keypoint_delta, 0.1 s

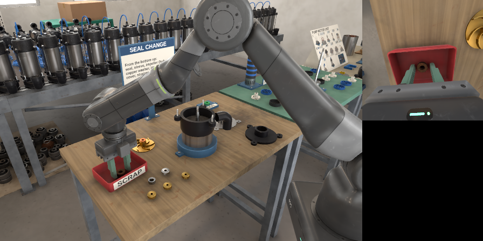R -190 514 615, 0 100 0, 70 0 71, 39. Camera 534, 0 49 87, 100 1 0

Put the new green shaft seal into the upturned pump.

R500493499
